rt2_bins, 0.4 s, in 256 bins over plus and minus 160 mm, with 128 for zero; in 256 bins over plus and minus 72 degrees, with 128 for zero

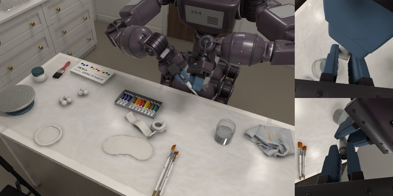R 709 67 262, -13 65 -75, -46 63 62, 13. L 693 110 222, 72 2 -70, -49 -70 -52, 19. Camera 1417 254 849, -65 -31 -69, -44 90 0

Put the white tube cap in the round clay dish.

0 129 126 131 129 115 144 228 128 128 128 128 128 128 209
